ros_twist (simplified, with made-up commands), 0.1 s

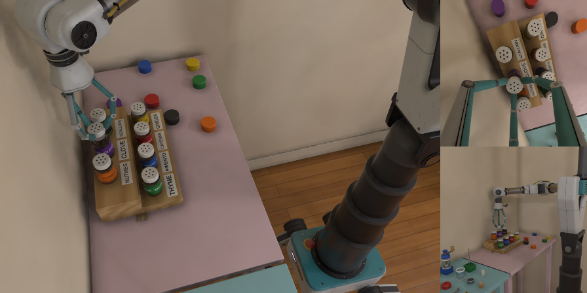R 695 -221 164, -1 1 -100, -67 74 2, 32, tips 0 -21 198, 20 12 198, -20 12 199. Base. Camera 528 386 796, -14 -60 -79, -98 22 0

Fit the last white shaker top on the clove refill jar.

twist: {linear: {x: -0.004, y: 0.001, z: -0.041}, angular: {x: 0.00, y: 0.00, z: 0.00}}
gripper: {position: 0.018}
thumb: {thumb_x: 0.000, thumb_y: 0.000, thumb_z: 0.000}
index: {index_x: 0.000, index_y: 0.000, index_z: 0.000}
middle: {middle_x: 0.000, middle_y: 0.000, middle_z: 0.000}
cmd_vel: {linear: {x: 0.000, y: 0.000}, angular: {z: 0.00}}
